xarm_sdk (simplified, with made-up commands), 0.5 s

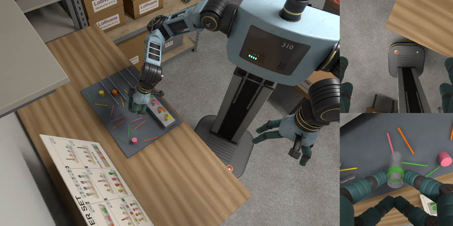R 404 -400 116, 23 -25 -94, 77 64 2, 16, tips 19 -17 130, 19 15 131, -19 3 129, -19 -9 130. L 434 126 371, 0 0 -100, 0 -100 0, 112, tips 19 66 131, 19 -66 131, -19 -66 131, -19 66 131. Base. Camera 830 -38 965, -48 -22 -85, -48 88 4
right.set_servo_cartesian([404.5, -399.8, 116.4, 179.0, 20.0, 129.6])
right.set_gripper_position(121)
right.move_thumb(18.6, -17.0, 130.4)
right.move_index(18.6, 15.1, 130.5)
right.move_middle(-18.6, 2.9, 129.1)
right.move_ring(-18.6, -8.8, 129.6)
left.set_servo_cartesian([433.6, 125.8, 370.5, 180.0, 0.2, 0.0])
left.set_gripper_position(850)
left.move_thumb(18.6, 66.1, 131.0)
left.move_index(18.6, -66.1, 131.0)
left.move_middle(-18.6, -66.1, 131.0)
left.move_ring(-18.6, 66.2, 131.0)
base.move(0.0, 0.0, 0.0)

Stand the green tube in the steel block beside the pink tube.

right.set_servo_cartesian([288.1, -433.7, 103.0, 179.9, 20.2, 120.0])
right.set_gripper_position(7)
right.move_thumb(18.6, -9.3, 127.7)
right.move_index(18.6, 3.0, 125.8)
right.move_middle(-18.6, -4.9, 124.9)
right.move_ring(-18.6, 0.3, 125.7)
left.set_servo_cartesian([433.3, 126.2, 370.7, 180.0, 0.1, 0.0])
base.move(0.1, 0.1, 0.0)
